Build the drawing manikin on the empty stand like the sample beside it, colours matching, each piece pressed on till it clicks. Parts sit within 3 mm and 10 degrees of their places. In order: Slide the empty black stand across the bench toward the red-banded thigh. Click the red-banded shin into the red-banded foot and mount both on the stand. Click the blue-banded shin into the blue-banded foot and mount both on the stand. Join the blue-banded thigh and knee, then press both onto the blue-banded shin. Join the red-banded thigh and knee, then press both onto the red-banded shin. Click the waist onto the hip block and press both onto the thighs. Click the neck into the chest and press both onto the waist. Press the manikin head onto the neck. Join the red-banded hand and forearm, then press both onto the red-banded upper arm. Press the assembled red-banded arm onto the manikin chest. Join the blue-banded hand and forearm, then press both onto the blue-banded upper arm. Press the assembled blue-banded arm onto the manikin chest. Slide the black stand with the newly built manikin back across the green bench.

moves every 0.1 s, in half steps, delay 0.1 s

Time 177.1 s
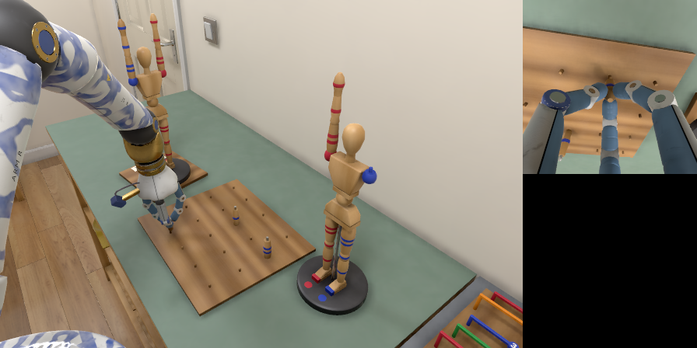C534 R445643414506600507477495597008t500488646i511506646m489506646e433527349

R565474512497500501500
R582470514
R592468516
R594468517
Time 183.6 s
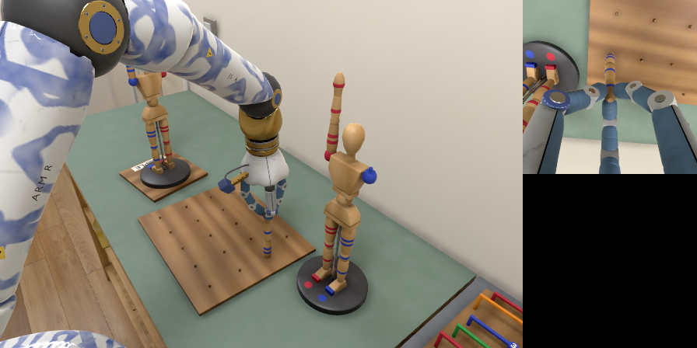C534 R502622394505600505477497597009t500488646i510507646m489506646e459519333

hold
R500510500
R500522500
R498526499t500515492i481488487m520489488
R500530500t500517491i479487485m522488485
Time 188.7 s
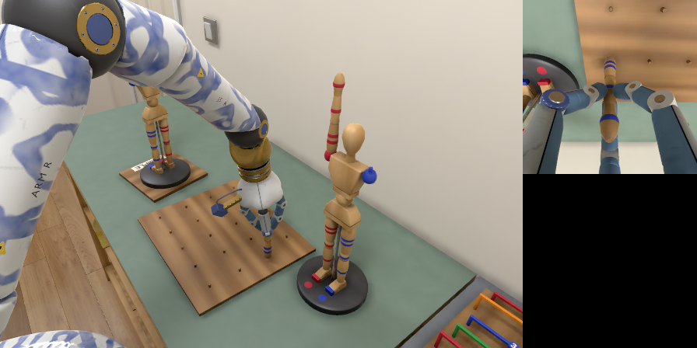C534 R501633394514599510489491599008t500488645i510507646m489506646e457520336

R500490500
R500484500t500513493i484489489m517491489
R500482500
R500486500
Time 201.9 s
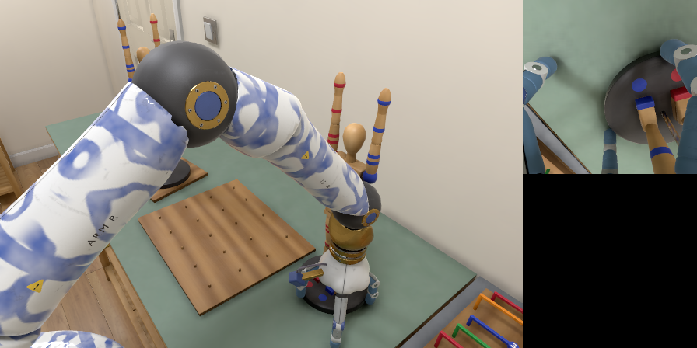C534 R534652359500600501521499598127t500430647i571521645m440535647e483535330

R554498544i487518502
R548502543i485516502
R542502545i484515502
R536502549i482514502
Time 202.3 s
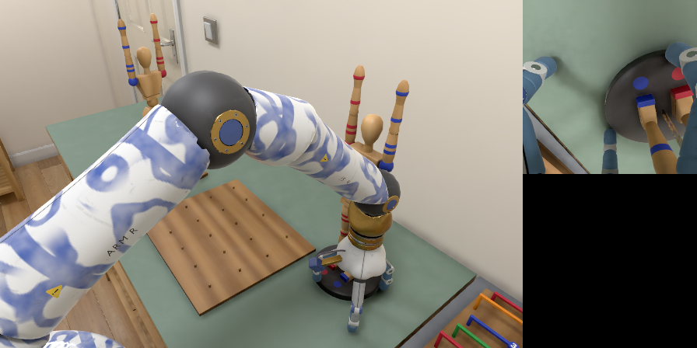C534 R544652368499600502521498598128t500430647i571527644m440535647e487542332

R529502554i481514502
R520502559i481514502
R512502562i481513502
R501502561i482513501
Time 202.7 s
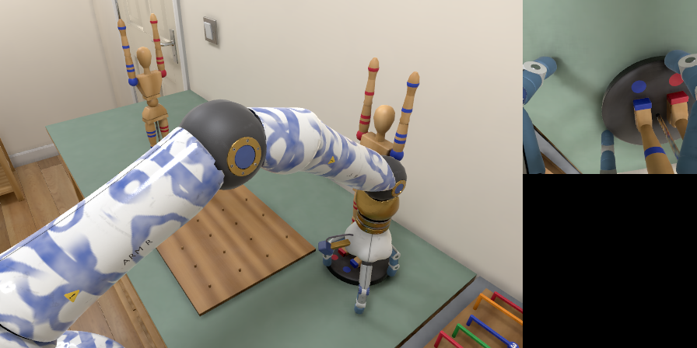C534 R549651377499600502522498598128t500430647i565532645m435533646e489551336

R492504561i482514501m506502501
R485506562i484514500m508502501
R479506561m512505501
R474506561m516507502
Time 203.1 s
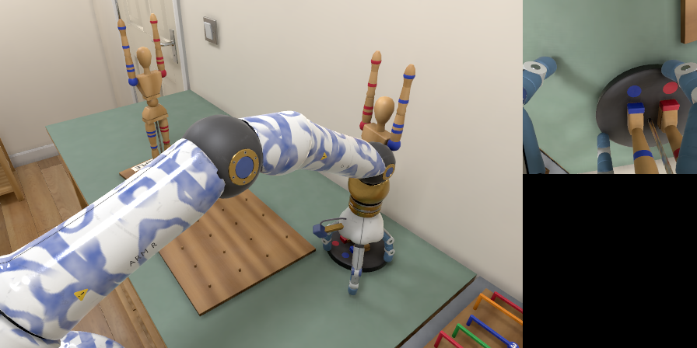C534 R547651388500600502523498597127t500430647i557536646m429529644e488557340

R473504560i490511500m519508503
R473504560i491510500m522508504
R473504560i492508500m524508504
R472504557i493505500m526508503
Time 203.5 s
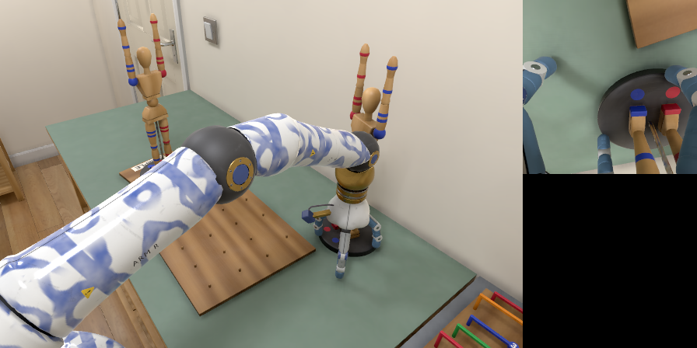C534 R543651398500600502524498597130t500430647i555544646m428531644e486563345

R474504552i493502501m527507503
R480504541i493500501m528507503
R482504531i493499501m529507503
R487504522i492497502m530506503
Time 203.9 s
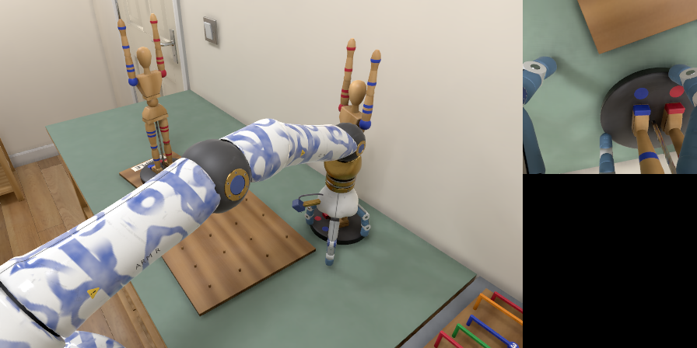C534 R539651406500600502525498597131t500430647i558545646m431533644e484570348

Ri492497502m530504503
Ri491496502m531504503
Ri491495502m532504502
Ri490494502m533505502
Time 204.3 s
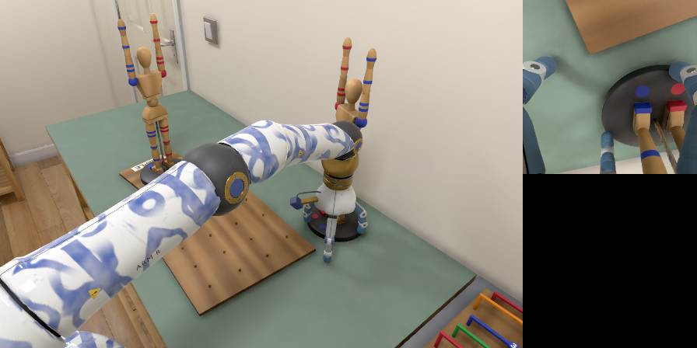C534 R539651408501600502525498597130t500430647i560543646m433534645e484571349

Ri489493502m533505501
Ri488492502m534505501
Ri488491503m534505501
Ri488490503
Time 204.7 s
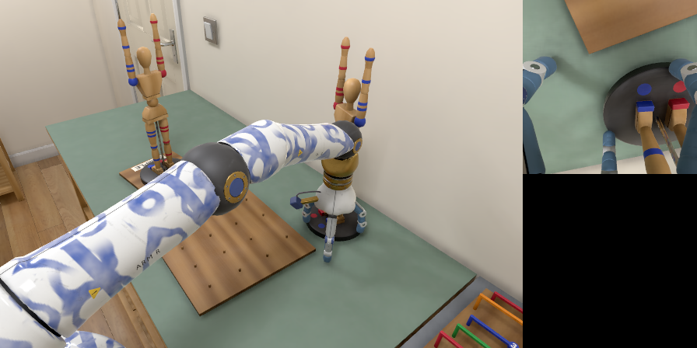C534 R539651408501600502526497597129t500430647i562540645m437536646e483571349

Ri487489503m534504500
Ri487489503m533503500
Ri486490502m532502500
Ri486492502m532501500
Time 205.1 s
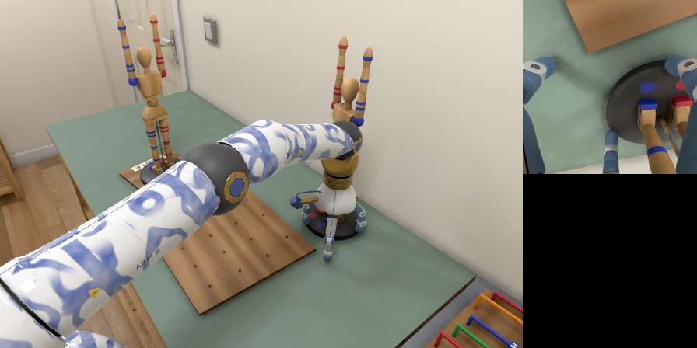C534 R539651408501600503526497597126t500430647i563535646m440538646e483571349

Rm531500500
Ri486495502m530499500
Ri485496502m530498500
hold
R493506501i484497503m530497500
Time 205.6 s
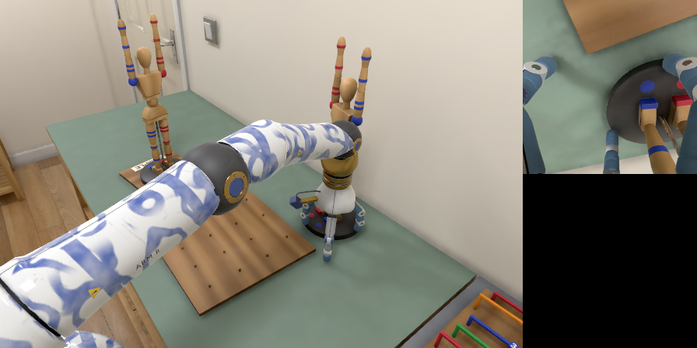C534 R539651408501600503525497597125t500430647i563532646m441538646e483571349

hold
Ri483498503m529496501
Ri482498503
Rm528495501
Ri481498503
Ri480498502m527494501
Ri479499502m526494501
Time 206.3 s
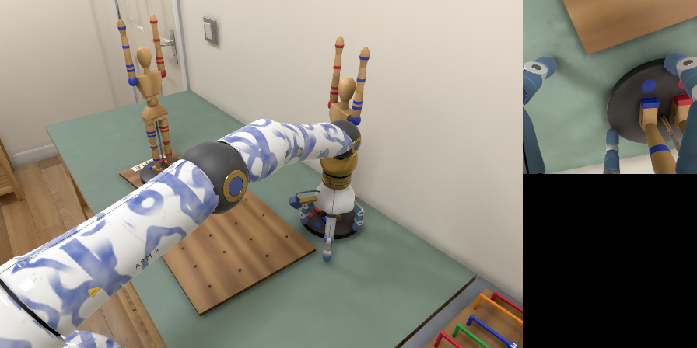C534 R538651408501600503524497597125t500430647i564534646m442538647e483571349

R495500493m526493501
R494494486i478499502m525493501
R492484476i478498502m525492501
R491476469m522493501
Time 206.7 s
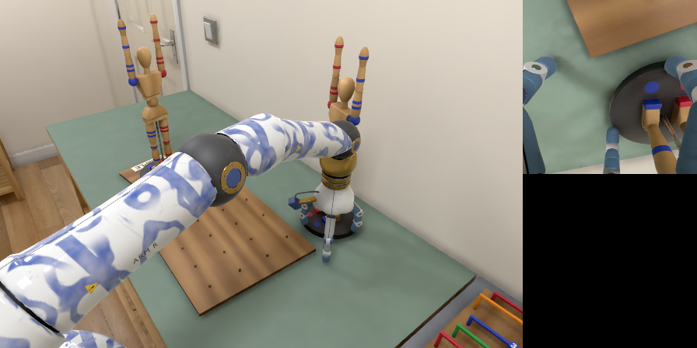C534 R538650407501600502524498597123t500430647i562536647m444537647e483568349

R485470466i489497501m510495500
R478468467i511500499m483502500
R464456460i516501499m477504499e465414485
R451444449i515502498m480504498
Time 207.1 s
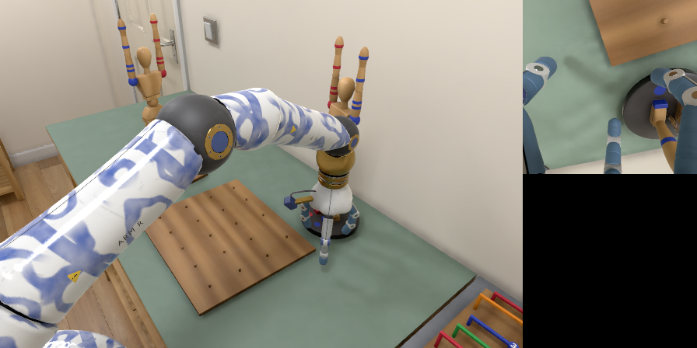C534 R534644400501600502523498597107t500430647i549533648m455531649e480553346

R445436444m489503498
R444436441i504501499
R444438441
R448440443m499500500
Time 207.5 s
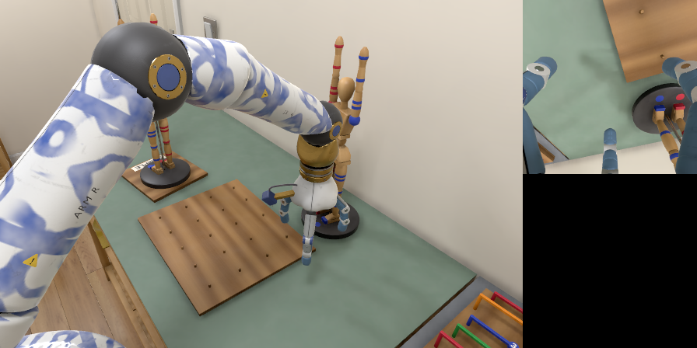C534 R523631388501600503523497597123t500430647i560535647m440535647e470532340

R456448454
R468462466
R483480480
hold
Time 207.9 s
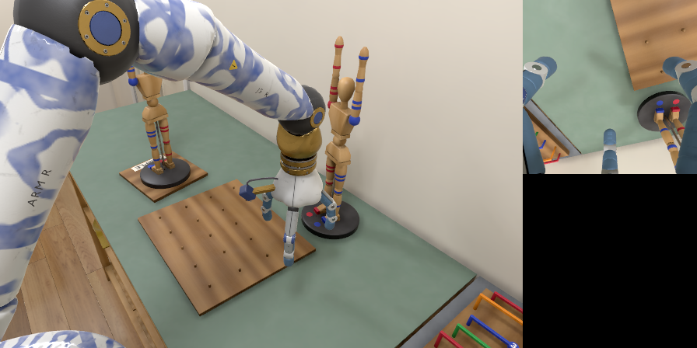C534 R514622379501600502523497597124t500430647i560535647m439535647e462519331

hold
hold
hold
hold
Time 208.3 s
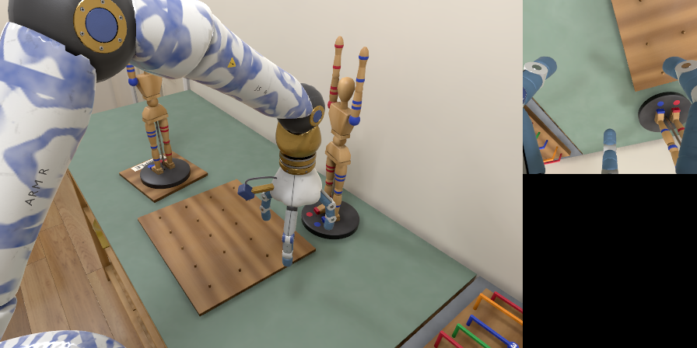C534 R514622379501600502523498597124t500430647i560535647m439535647e462519330

hold
hold
hold
hold
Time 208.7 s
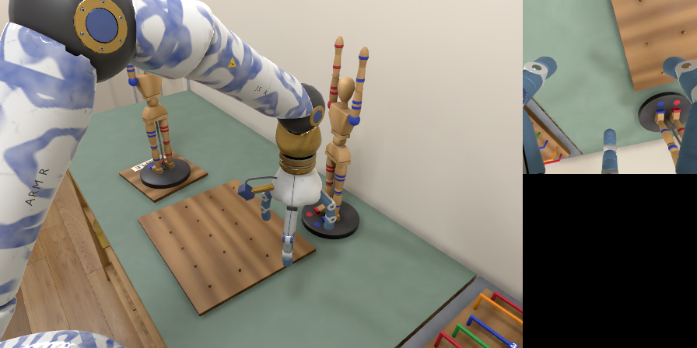C534 R514622379501600502523498597124t500430647i560535647m439535647e462519330

hold
hold
hold
hold
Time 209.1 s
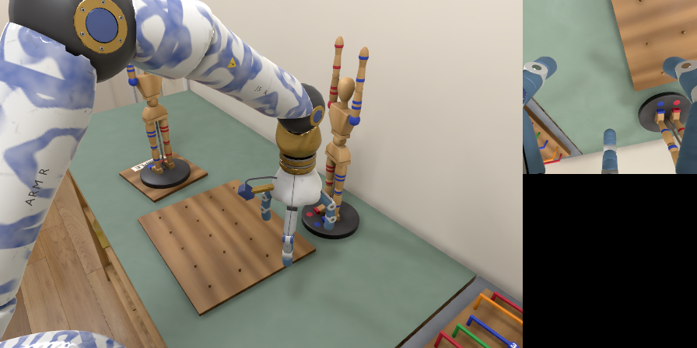C534 R514622379501600502523498597124t500430647i560535647m439535647e462519330

done
